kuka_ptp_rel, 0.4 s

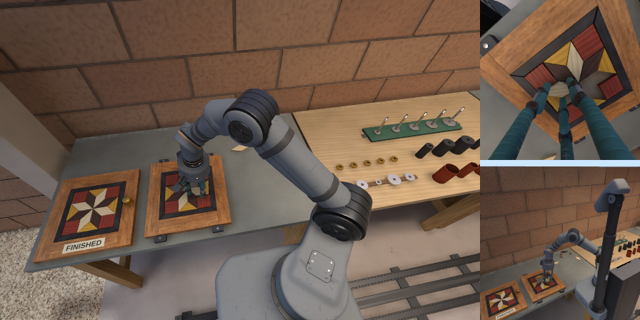R joints 41 -92 48 90 -8 43 30, 454 246 42, 3 9 -100, -13 99 9, 41. Torso joints 781. Base. Head -10 52. Camera 14 156 768, 61 -11 -79, -17 -99 0

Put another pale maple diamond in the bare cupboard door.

PTP_REL {A1 -4.86, A2 4.06, A3 1.79, A4 -2.86, A5 -3.65, A6 6.01, A7 0.67}
GRIP(34.8)
